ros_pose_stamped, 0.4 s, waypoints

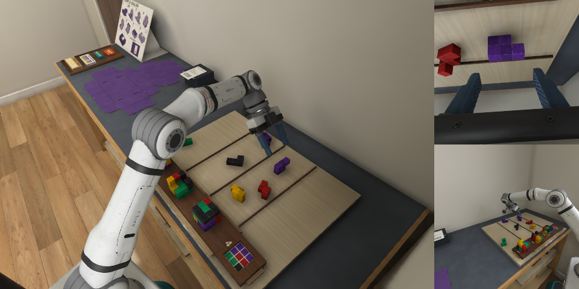R 679 -126 107, -16 -63 -76, 97 -24 -1, 66. Camera 89 -397 725, 54 49 -69, 62 -78 -6
pose: {position: {x: 0.6793, y: -0.1263, z: 0.1069}, orientation: {x: 0.738, y: 0.580, z: -0.274, w: 0.212}}
gripper: {position: 0.0660}

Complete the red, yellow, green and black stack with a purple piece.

pose: {position: {x: 0.6735, y: -0.1484, z: 0.1151}, orientation: {x: 0.786, y: 0.618, z: 0.012, w: -0.010}}
